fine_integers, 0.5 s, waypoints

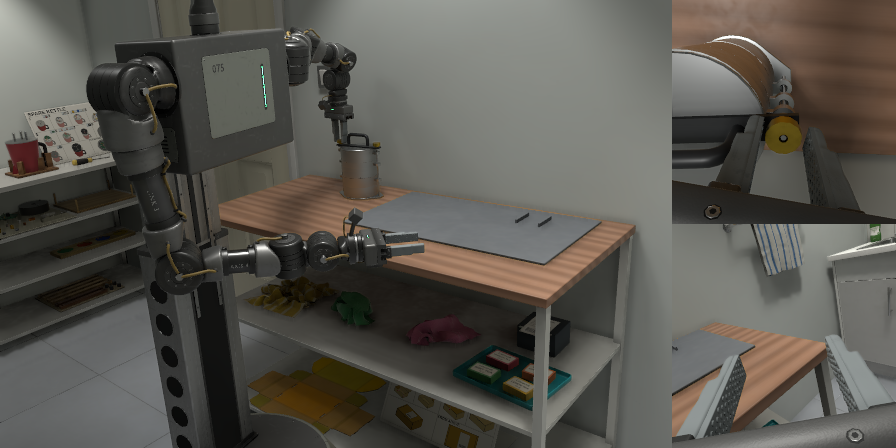R 476 137 932, 80 61 0, 61 -80 0, 64. L -159 819 998, 0 0 -100, -95 32 0, 33. Base. Camera 1097 -1074 1438, -54 78 -32, 83 55 -7
47553,13696,93222,-18444,-6195,-18477,6372,-15873,81883,99837,18323,-25508,-3,3253,0,0,0

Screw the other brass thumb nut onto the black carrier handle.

47571,13696,93205,-18438,-6194,-18492,6372,-15801,81865,99820,18384,-25466,-2,1753,1,-1,0
